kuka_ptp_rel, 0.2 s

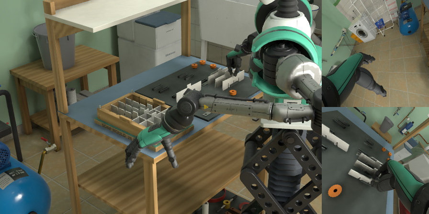R joints -45 28 51 107 48 -51 4, 215 -614 870, 0 0 -100, 82 -57 0, 0, tips 15 37 125, 16 57 126, 7 44 74, -10 40 66, -22 39 60. L joints 88 119 -90 129 82 -50 13, 336 449 1069, 0 0 -100, -100 0 0, 96, tips 15 12 123, 21 -106 124, 4 -106 125, -13 -107 122, -28 -104 102. Torso joints 352. Base. Camera 46 1548 1833, 21 -86 -47, -98 -22 -3

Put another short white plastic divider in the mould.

R: GRIP(0.5)
R: SET_thumb({thumb_x 0.1, thumb_y 3.6, thumb_z 0.0})
R: SET_index({index_x -0.3, index_y -3.9, index_z 0.1})
